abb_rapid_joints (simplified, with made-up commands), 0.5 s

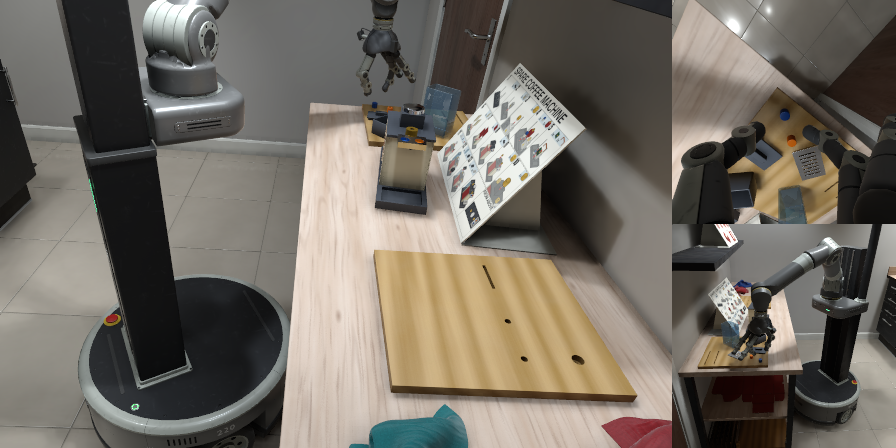R joints -40 52 -39 79 16 70 -31, 699 182 886, 5 0 -100, 99 11 5, 50, tips 0 -38 175, 30 125 157, 0 36 178, -30 125 157. Torso joints 717. Base. Camera -188 -994 1329, 46 69 -55, 86 -51 8
MoveAbsJ [-40.2,51.6,-39.5,78.6,15.6,69.7,-30.7], v10, fine, tool0;
g_MoveTo 50.1;
Set_thumb [0.0,-37.5,175.4];
Set_index [30.3,124.8,156.9];
Set_middle [0.0,35.9,177.8];
Set_ring [-30.3,124.8,156.9];
Set_torso [716.6];
Set_base [0.0,0.0,0.0];

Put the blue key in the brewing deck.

MoveAbsJ [-40.0,52.8,-38.7,77.9,16.6,67.9,-30.5], v30, fine, tool0;
g_MoveTo 50.6;
Set_thumb [0.0,-38.0,175.5];
Set_index [30.3,123.9,157.6];
Set_middle [0.0,35.7,177.6];
Set_ring [-30.3,125.1,157.1];
